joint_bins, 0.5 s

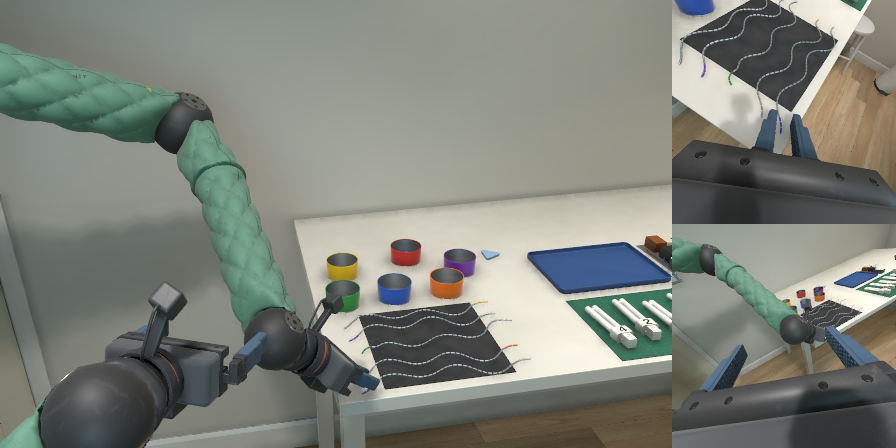R joints 5 26 -13 128 -102 62 -38, 605 -76 1059, 30 91 -27, 95 -32 -3, 110. L joints 65 32 -104 98 -164 83 114, 809 147 809, 66 35 -66, 47 -89 0, 20. Torso joints 815. Camera 712 -689 1467, 6 91 -41, 100 -8 -3

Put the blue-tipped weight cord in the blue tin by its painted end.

128 128 128 128 128 128 128 255 130 126 122 124 129 124 132 46 128
